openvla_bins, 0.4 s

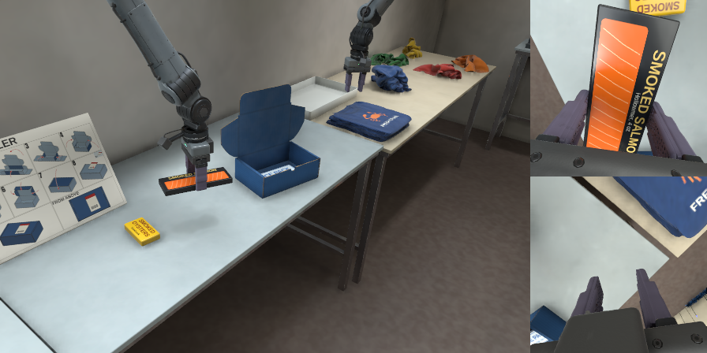R 359 -358 1820, -5 86 51, 98 -5 18, 44. L -189 6 1234, -5 86 50, -44 -47 76, 69. Base. Camera 818, 5 -86 -51

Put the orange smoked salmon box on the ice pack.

128 128 128 128 128 128 118 191 106 191 128 118 122 176 128 128 128
